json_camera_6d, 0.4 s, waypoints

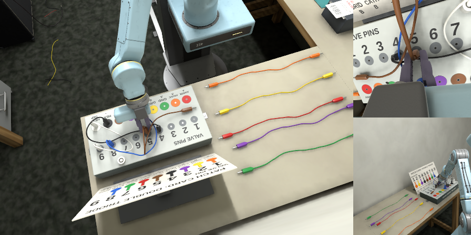R -93 30 747, 21 80 56, -96 29 -5, 13. Camera 780, -7 -42 -91
{"arm": {"position": [-0.093, 0.030, 0.747], "rotation": [0.198, 0.523, -0.829, -0.957, 0.287, -0.048], "gripper": 0.013}}

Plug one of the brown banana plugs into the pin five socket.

{"arm": {"position": [-0.090, 0.042, 0.765], "rotation": [0.197, 0.534, -0.822, -0.956, 0.291, -0.040], "gripper": 0.000}}
